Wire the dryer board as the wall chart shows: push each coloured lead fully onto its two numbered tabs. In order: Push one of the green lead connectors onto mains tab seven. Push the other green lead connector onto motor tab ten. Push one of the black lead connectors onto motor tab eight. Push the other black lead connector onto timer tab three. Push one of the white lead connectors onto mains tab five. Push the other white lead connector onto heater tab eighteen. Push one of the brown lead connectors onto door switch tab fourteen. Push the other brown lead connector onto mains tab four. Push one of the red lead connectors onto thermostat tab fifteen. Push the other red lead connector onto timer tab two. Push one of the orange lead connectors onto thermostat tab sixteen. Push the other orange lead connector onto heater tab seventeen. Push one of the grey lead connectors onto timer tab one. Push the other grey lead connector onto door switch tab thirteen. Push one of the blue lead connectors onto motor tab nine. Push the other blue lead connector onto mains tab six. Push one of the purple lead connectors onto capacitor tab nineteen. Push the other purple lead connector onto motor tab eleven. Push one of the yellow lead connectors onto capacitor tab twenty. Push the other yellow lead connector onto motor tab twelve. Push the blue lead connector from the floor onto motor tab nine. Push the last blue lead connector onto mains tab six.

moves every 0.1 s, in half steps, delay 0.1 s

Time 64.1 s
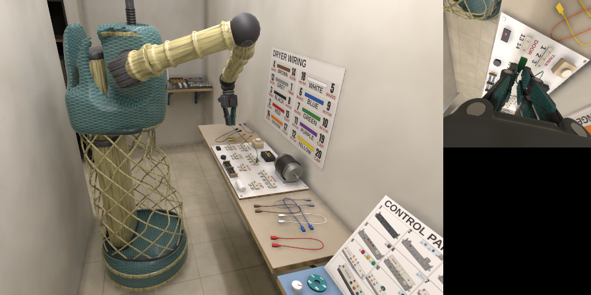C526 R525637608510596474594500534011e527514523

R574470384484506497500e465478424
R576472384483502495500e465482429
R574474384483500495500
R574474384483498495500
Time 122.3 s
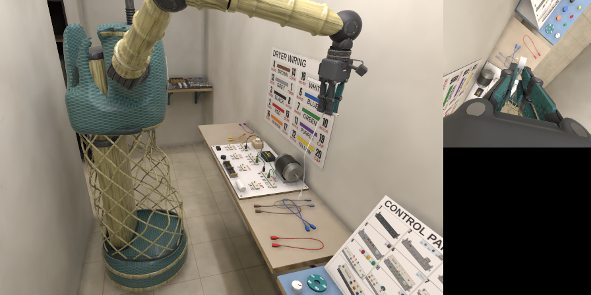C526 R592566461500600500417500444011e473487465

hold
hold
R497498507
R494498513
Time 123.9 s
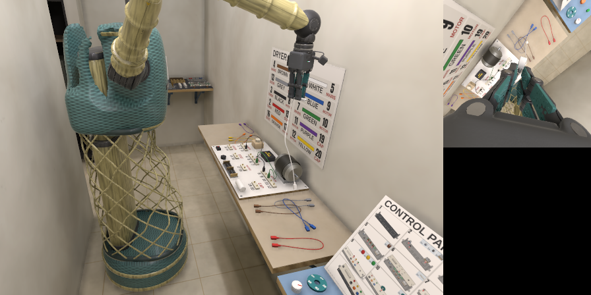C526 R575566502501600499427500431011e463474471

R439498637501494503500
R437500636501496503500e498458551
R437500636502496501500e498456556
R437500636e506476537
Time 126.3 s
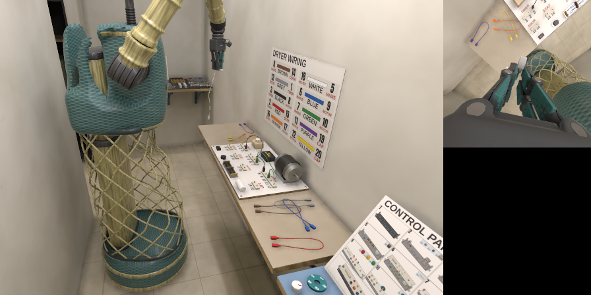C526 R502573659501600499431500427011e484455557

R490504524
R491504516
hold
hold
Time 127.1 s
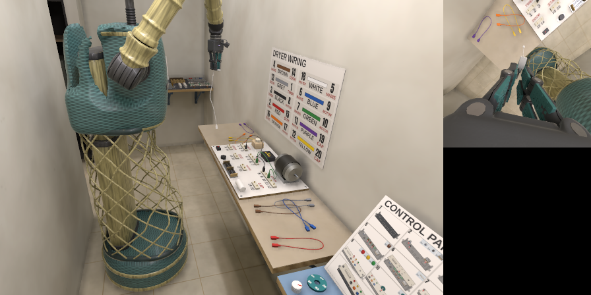C526 R500574665500600500431500427011e484455563

hold
R501502498
hold
hold
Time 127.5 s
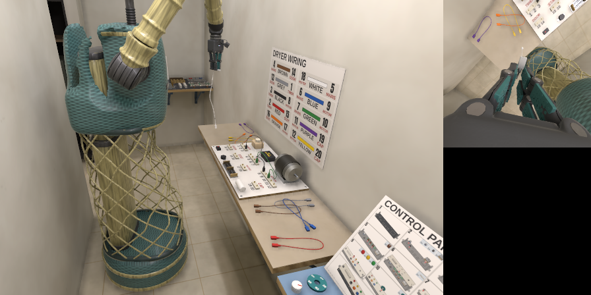C526 R500575665500600500431500427011e484455563

hold
hold
hold
R502506496
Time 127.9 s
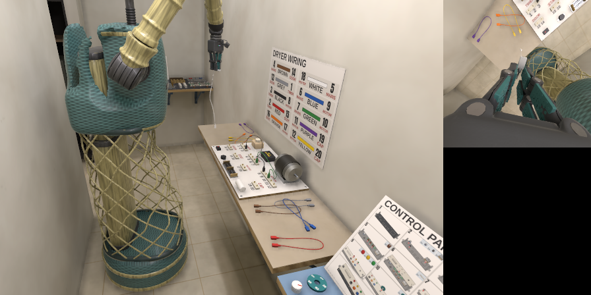C526 R500575665500600500431500427011e484455563

R507518490
R512534481
R520548474
R529562462502502501500
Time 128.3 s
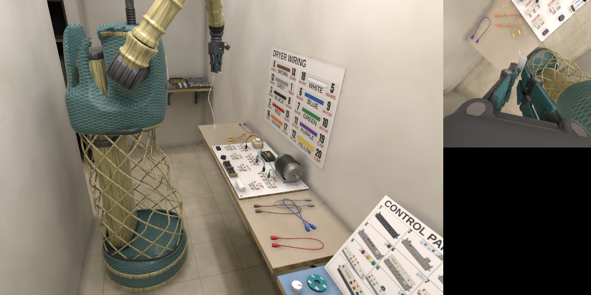C526 R501579663500600500431500427011e485456562

R535574450503504503500
R543578436505510504500
R549576427507514505500
R553572423508518506500
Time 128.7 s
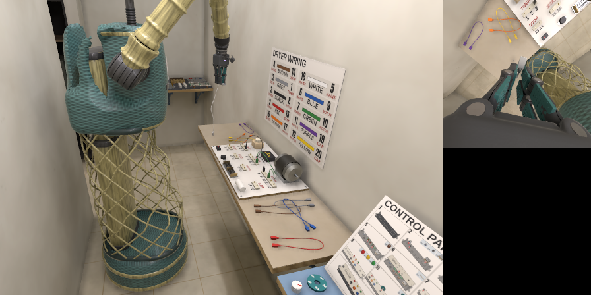C526 R509594652498600502428500430011e493462558

R552570424508518506500
R551570426509518508500
R553572427513518510500
R555574428519518512500
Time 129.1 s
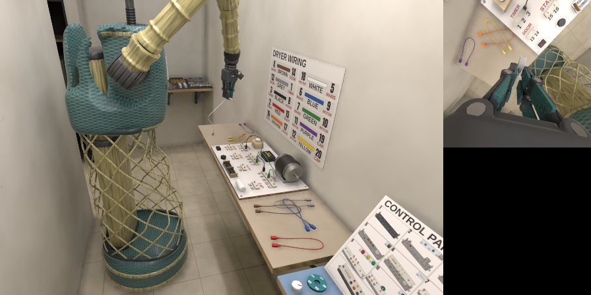C526 R520610636493599509420500440011e502471544

R554576430526520516500
R554576430530520517500
R555576432532520516500
R556576435535520515500
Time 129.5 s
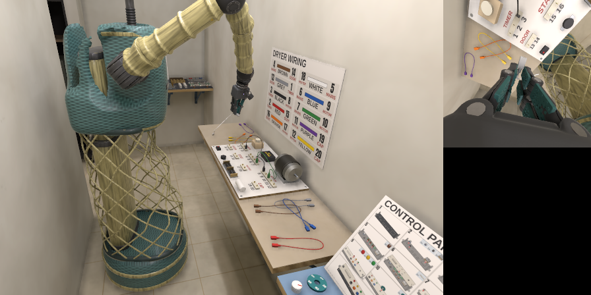C526 R532626621484595528412500452011e514492518

R555576437535518515500
R553574438534518512500
R550572439532518512500e476644383
R545572441527516509500e473630410
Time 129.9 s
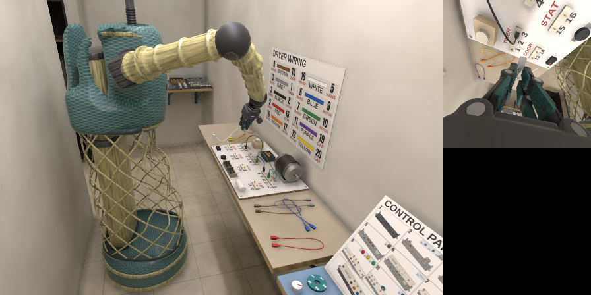C526 R544643606480582554406500465011e515526486

R539574445522512505500e471618426
R526568455514506502500
R515560465
R507542479
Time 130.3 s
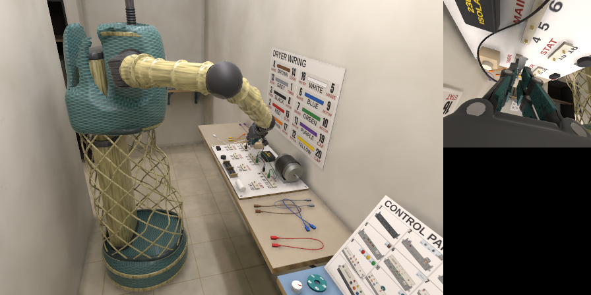C526 R552659594481571568404500473011e510551470

R505524489500502500500
R502510496
hold
R500500500
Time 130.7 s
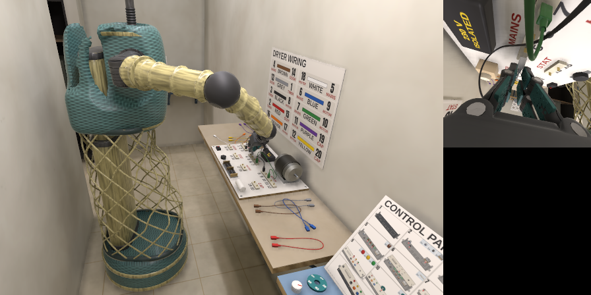C526 R553666590481571568403500474011e509556468

hold
hold
R500506500
R501512498
R501512498
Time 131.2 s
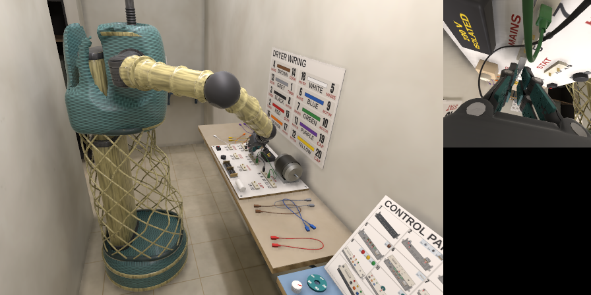C526 R553666590482571568403500474011e509556469

R502506496
R501502494
R501504492
R503502488
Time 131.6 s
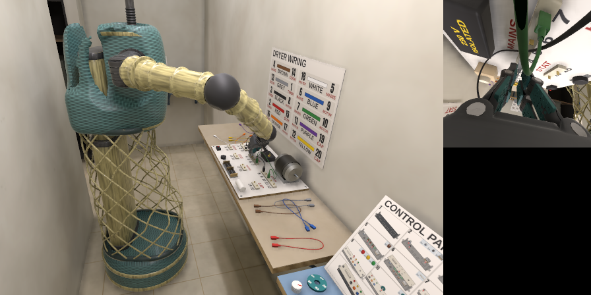C526 R553668590481571568403500474011e509558468

R504502485
R504500485
R504500485498500499507
R504502485
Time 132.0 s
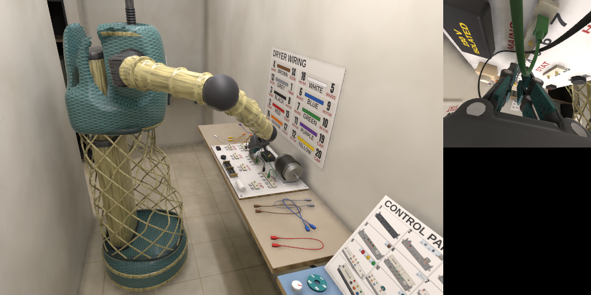C526 R553667589481570569403500474012e508558467

R504502485
R503504488
R502504490
hold
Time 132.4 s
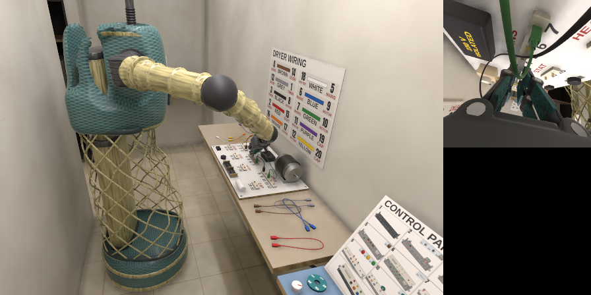C526 R554667586481570569403500474012e507558466

hold
hold
hold
hold
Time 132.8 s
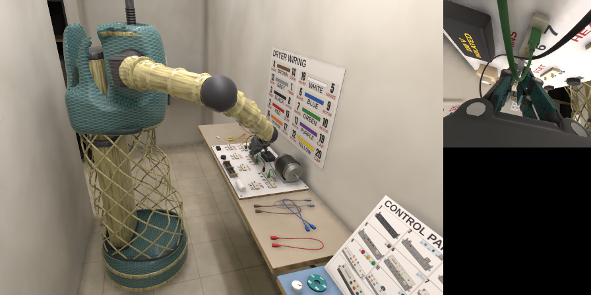C526 R554667586481570569403500474012e507558466

R501500498498500499490
hold
hold
hold
